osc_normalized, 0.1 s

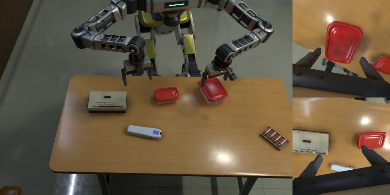R 400 -235 678, 0 0 -100, -16 99 0, 110. L 421 129 625, -14 -3 -99, 18 -98 0, 110. Base. Camera 1387 -342 1755, -63 9 -77, 16 99 -1

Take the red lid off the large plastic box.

[0.000, 0.000, 0.000, 0.000, 0.000, 0.000, -1.00, -0.026, -0.008, -0.024, 0.000, 0.000, 0.000, -1.00, 0.000, 0.000, 0.000]
